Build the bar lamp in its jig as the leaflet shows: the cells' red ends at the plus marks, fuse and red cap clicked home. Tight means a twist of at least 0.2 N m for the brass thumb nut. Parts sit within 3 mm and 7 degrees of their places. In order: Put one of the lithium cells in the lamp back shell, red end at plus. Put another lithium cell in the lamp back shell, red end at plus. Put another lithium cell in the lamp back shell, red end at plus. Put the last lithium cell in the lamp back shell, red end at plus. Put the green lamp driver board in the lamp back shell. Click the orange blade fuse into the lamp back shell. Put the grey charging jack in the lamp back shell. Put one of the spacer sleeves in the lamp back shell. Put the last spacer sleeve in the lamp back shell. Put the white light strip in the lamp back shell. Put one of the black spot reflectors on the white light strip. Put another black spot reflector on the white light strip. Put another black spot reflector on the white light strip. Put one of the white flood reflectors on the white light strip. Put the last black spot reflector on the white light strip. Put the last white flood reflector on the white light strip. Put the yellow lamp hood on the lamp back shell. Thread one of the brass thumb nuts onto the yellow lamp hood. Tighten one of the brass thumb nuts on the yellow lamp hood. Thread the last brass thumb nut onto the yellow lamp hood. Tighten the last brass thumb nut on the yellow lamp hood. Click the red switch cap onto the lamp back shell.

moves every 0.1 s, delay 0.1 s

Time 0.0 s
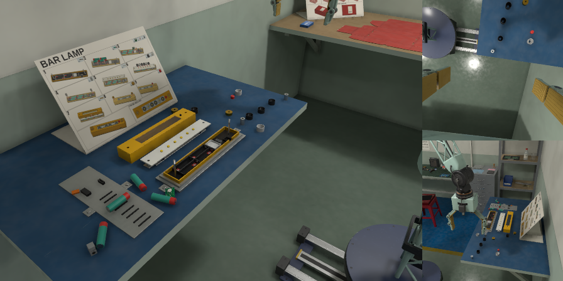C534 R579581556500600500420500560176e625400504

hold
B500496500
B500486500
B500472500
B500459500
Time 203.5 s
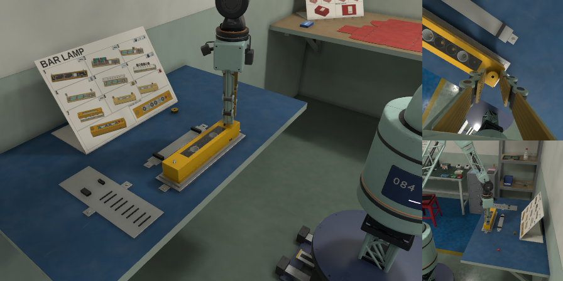C534 R515631481500600500523500597033e573444471

R500500500500461500500
R500500500500460500500
R500500500499460500500
R500500500499460500500
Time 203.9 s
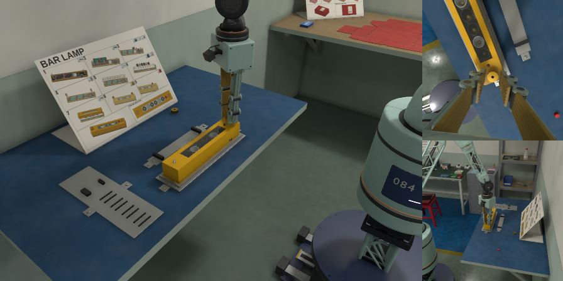C534 R514631481500600500455500589033e573445471

R500500500500460500500
R500500500500461500500
R500500500500461500500
R500500500500461500500
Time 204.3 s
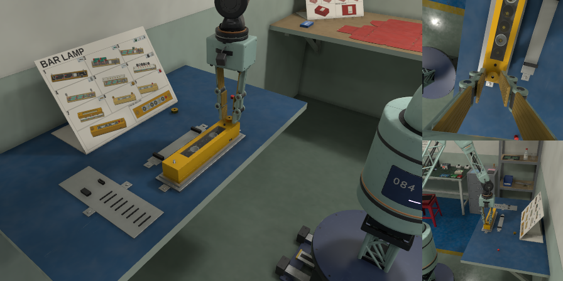C534 R515631481501600499412501547033e572445471

R500500500500461501500
R500500501500461501500
R500500500500462500500
R500500500500462500500
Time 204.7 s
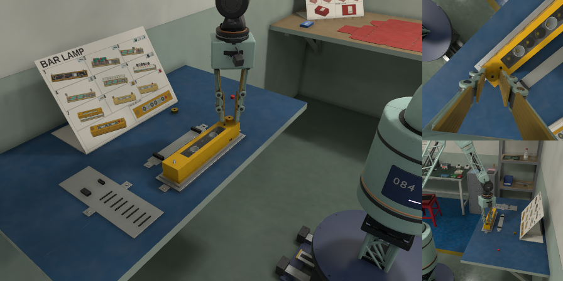C534 R515631481500600500401500488033e573444471

R500500500500461500500
R500500500500461500500
R500500500500468500500
R500500500500483500500
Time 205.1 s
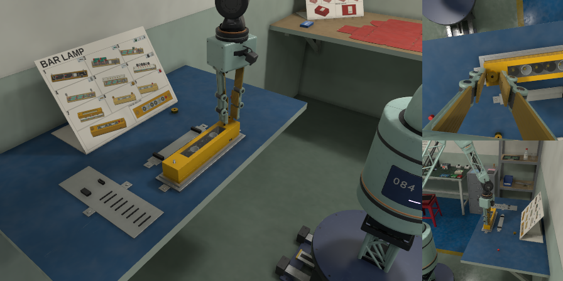C534 R514631481500600500424500435033e573445471

hold
hold
hold
R500500500500501500467
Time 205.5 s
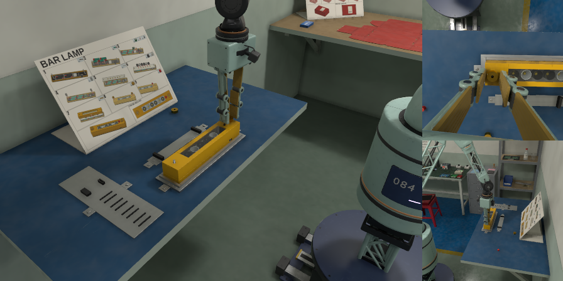C534 R514631481500600500430500428033e573445470

hold
hold
hold
R500500500500506500500
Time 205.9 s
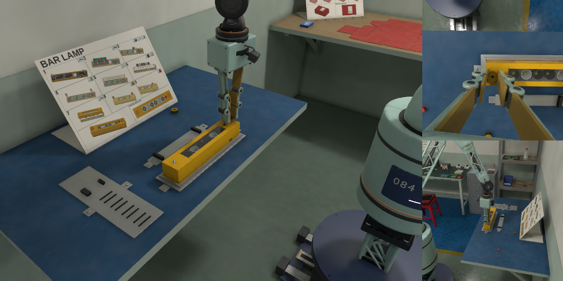C534 R514631481500600500430500429023e573445470

R500500500500521500500
R500500500500534500500
R500500500500539500500
R500500500500539500500
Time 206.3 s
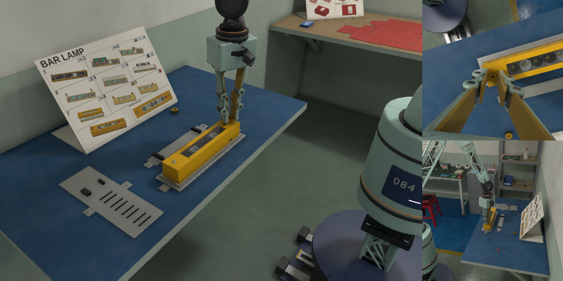C534 R514631481500600500409500459023e573445471

R500500500500539500500
R500500500500539500500
R500500500500540500500
R500500500500540500500
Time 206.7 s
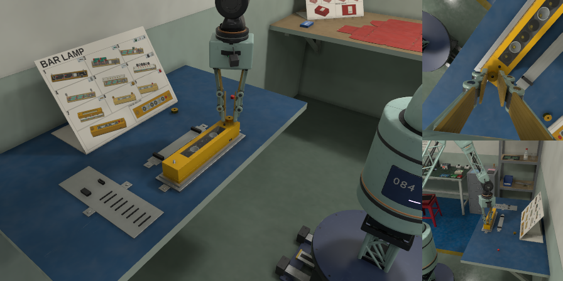C534 R514631481500600500401500511023e573445471

R500500500500540500500
R500500500500541499500
R500500500500541499500
R500500500500540500500
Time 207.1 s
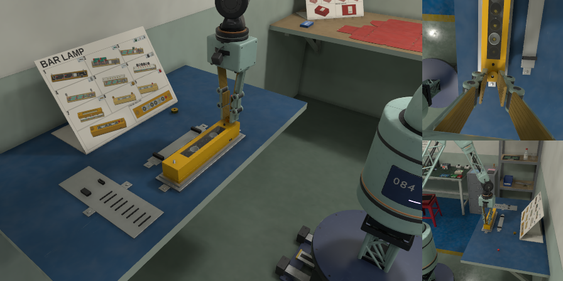C534 R514631481500600500426501568023e573445471

R500500500500539500500
R500500500500539500500
R500500500500539500500
R500500500500539500500
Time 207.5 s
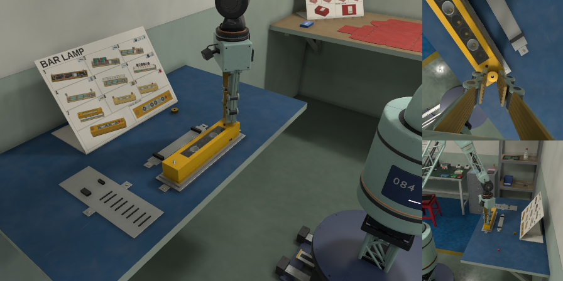C534 R515631481500600499486501599023e573445471

R500500500500539499500
R500500500500539499500
R500500500500539500500
R500500500500538500500
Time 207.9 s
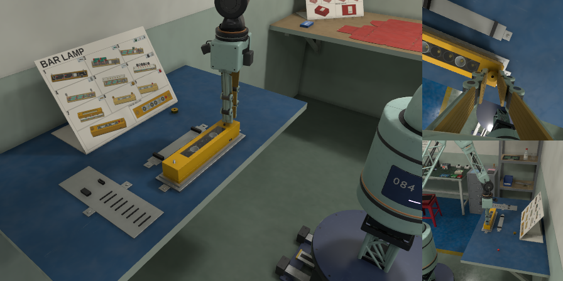C534 R515631481501600499539500592023e572445471

R500500500500538500500
R500500500500539500500
R500500500501539499500
R500500500500539499500
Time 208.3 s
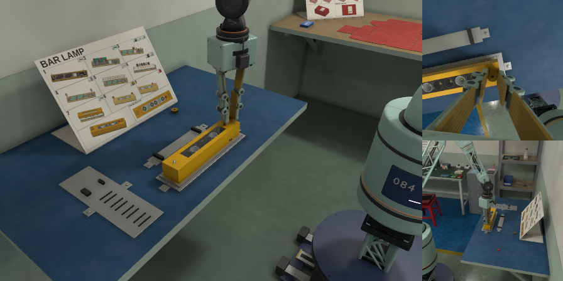C534 R515631481500600499588500547023e573445471

R500500500500538500500
R500500500500539500500
R500500500500539500500
R500500500500539500500
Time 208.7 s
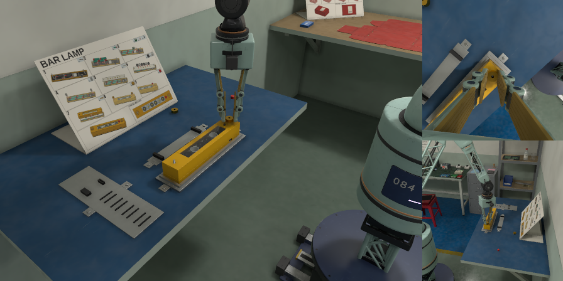C534 R515631481500600499599500489023e573445471

R500500500500538500500
R500500500500538500500
R500500500500539499500
R500500500500539499500
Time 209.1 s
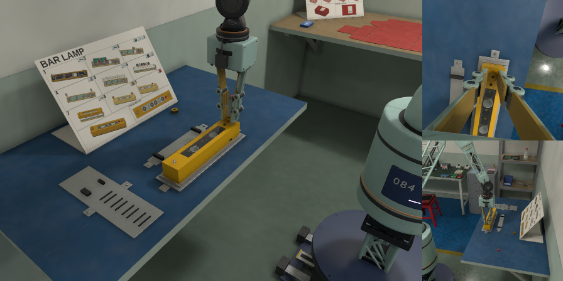C534 R514631481500600499576500435023e573445471

R500500500501539500500
R500500500500539500500
R500500500500539500500
R500500500500533500500
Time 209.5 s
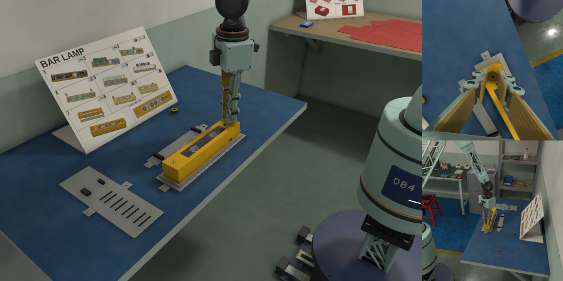C534 R514631481500600499525499403023e572445471

R500500499500518500500
R500500500
hold
R500500500500500500500
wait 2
R500500500500500500510
hold
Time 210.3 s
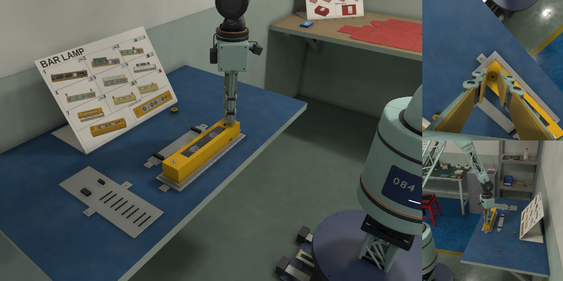C534 R515631481500600500501500400023e573445471

hold
hold
hold
hold
R500500500500495500500
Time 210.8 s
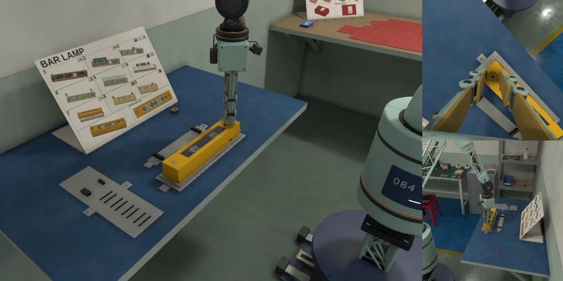C534 R514631481500600500501500400033e573445471

R500500500500480500500
R500500500500467500500
R500500500500462500500
R500500500500461500500
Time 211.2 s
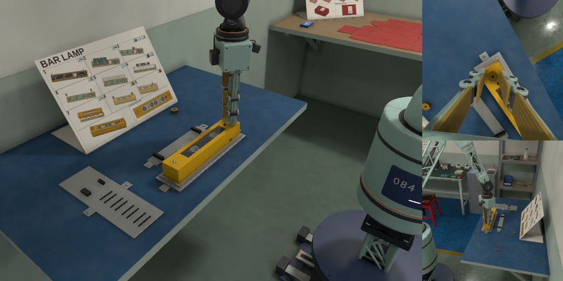C534 R514631481500600500522500402033e572445471

R500500500500461500500
R500500500500461500500
R500500500500461500500
R500500500499461500500
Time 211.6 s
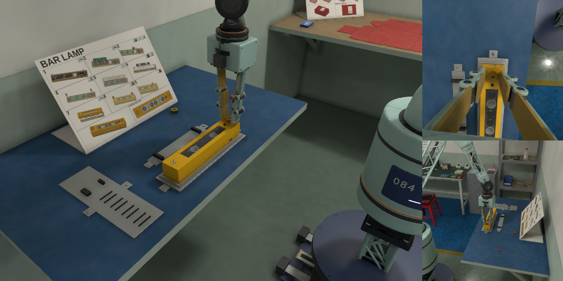C534 R514631481500600500579500438033e572445471

R500500500499462500500
R500500500500462500500
R500500500500461500500
R500500500500461500500
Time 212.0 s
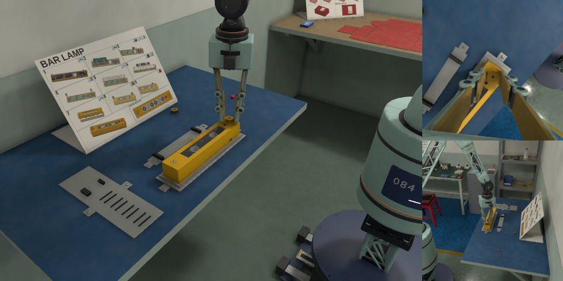C534 R514631481501600500600499493033e572445471

R500500500500461500500
R500500500500462500500
R500500500500462500500
R500500500499461500500
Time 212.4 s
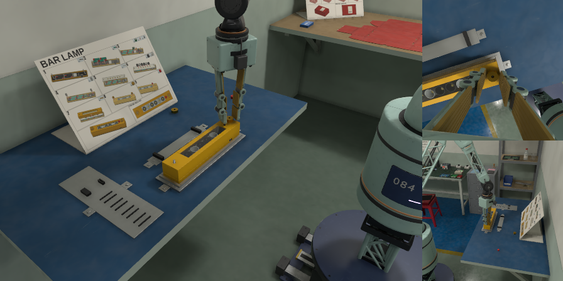C534 R515631481501600500589499545033e572445471

R500500500499461500500
R500500500500462501500
R500500500500462501500
R500500500500461500500
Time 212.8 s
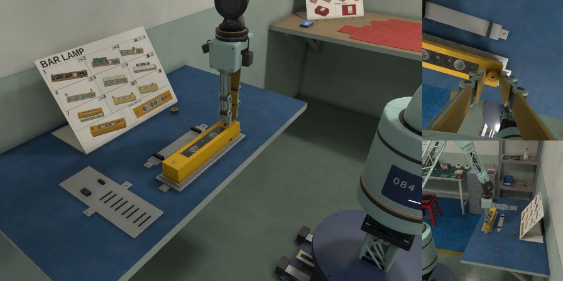C534 R514631481500600499542500591033e572445471

R500500500500461500500
R500500500500460500500
R500500500500460500500
R500500500500460500500
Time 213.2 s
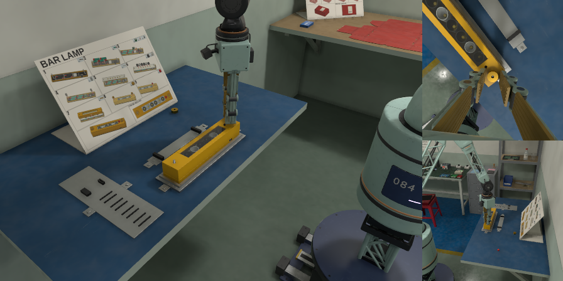C534 R515631481500600500481501598033e572445471

R500500500500460500500
R500500500500460500500
R500500500500461500500
R500500500500461500500
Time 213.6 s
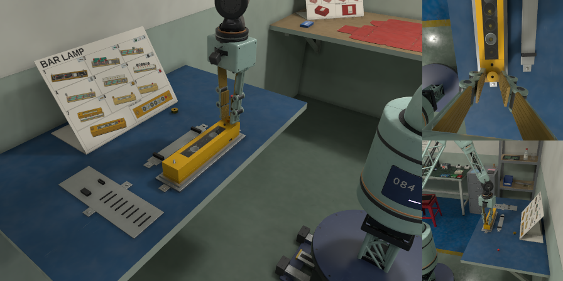C534 R514631481501600500427501569033e572445471

R500500500499461500500
R500500500499462500500
R500500500500462501500
R500500500500461501500
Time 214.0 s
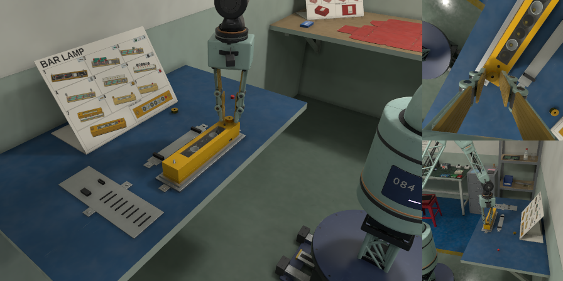C534 R515631481501600499403501523033e572445471

R500500500500461500500
R500500500500462500500
R500500500500462500500
R501500500500464500500
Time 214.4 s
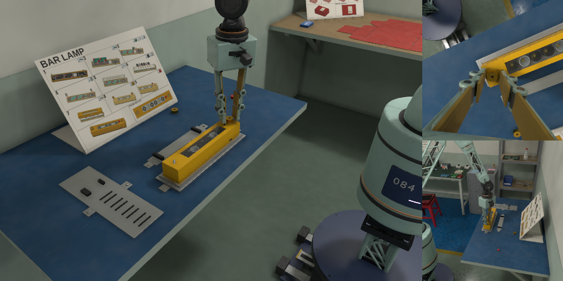C534 R514631481500600500410500457033e572445471

R500500500500478500500
R500500500500493500500
hold
hold
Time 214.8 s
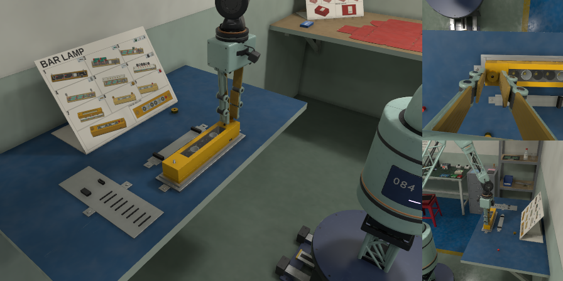C534 R515631481501600500431500428033e572445471

R500500500500500500467
hold
hold
hold
hold
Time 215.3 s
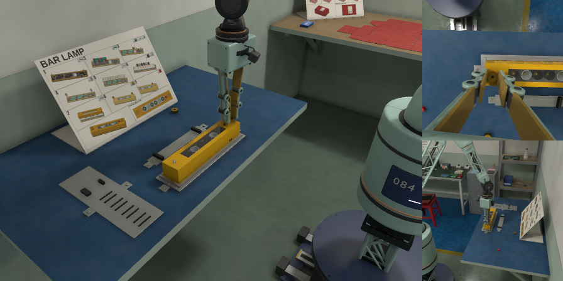C534 R515631481501600500431500428023e572445471

hold
R500500500500503500500
R500500500500517500500
R500500500500532500500
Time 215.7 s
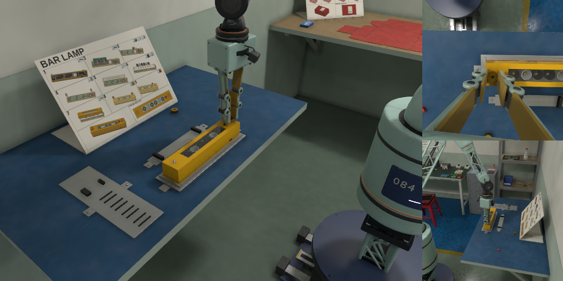C534 R515631481501600500430500428023e572445471

R500500500500538500500
R500500500500539500500
R500500500500539500500
R500500500500539500500
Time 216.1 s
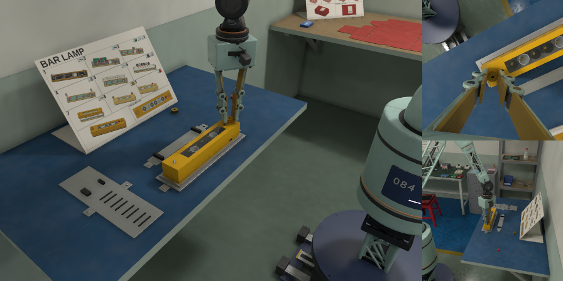C534 R515631481500600500403500476023e572445471

R500500500500539500500
R500500500500539499500
R500500500500539499500
R500500500500538500500
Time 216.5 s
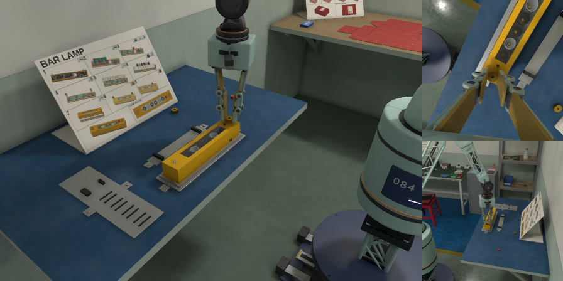C534 R515631481500600499407501536023e572445471

R500500500500538500500
R500500500500539499500
R500500500500539499500
R500500500500539500500
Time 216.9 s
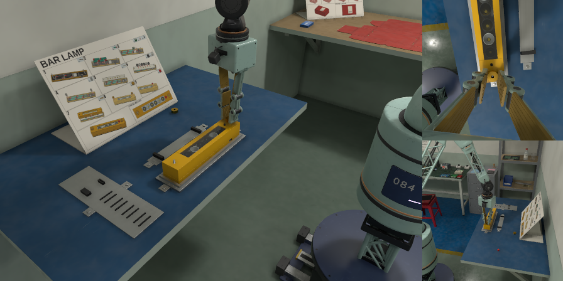C534 R515631481500600499437501578023e572445471

R500500500500539500500
R500500500500539500500
R500500500500539500500
R500500500500539500500
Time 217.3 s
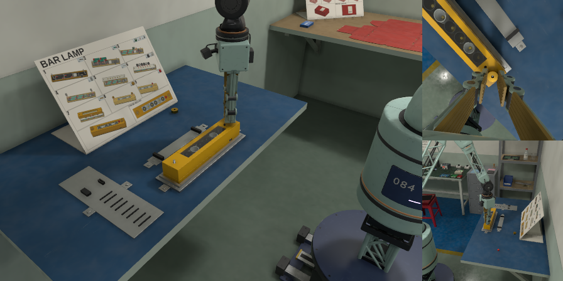C534 R515631481500600499501501600023e572445471

R500500500500539500500
R500500500500538499500
R500500500500538499500
R500500500501539500500
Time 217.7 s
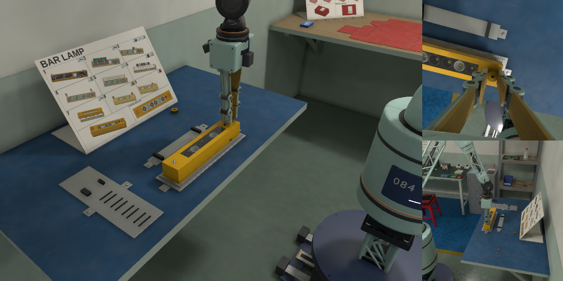C534 R515631481500600499557501582023e572445471

R500500500501539500500
R500500500500539500500
R500500500500539500500
R500500500500536499500
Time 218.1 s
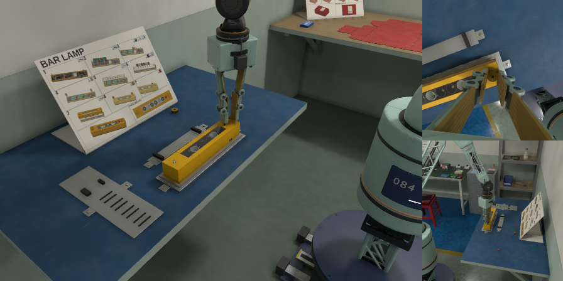C534 R515631481500600500594500535023e573445471

R500500500500523500500
hold
hold
hold
